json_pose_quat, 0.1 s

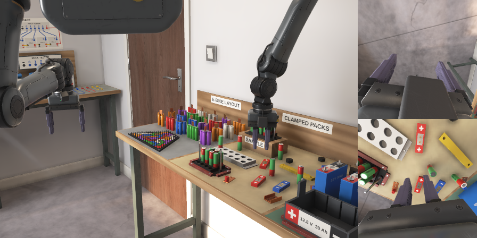R 135 -477 112, 0 0 -100, -36 -93 0, 29. L 261 186 184, 0 0 -100, 0 -100 0, 94. Base. Camera -907 2 523, 95 -17 -27, -18 -98 -2
{"right": {"position": [0.135, -0.477, 0.112], "rotation": [0.001, 0.983, -0.184, -0.001], "gripper": 0.029}, "left": {"position": [0.261, 0.186, 0.184], "rotation": [0.000, 1.000, 0.000, 0.000], "gripper": 0.094}, "base": [0.000, 0.000, 0.000]}

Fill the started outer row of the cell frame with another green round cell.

{"right": {"position": [0.094, -0.523, 0.111], "rotation": [0.001, 0.983, -0.184, 0.001]}, "left": {"position": [0.261, 0.187, 0.185]}}
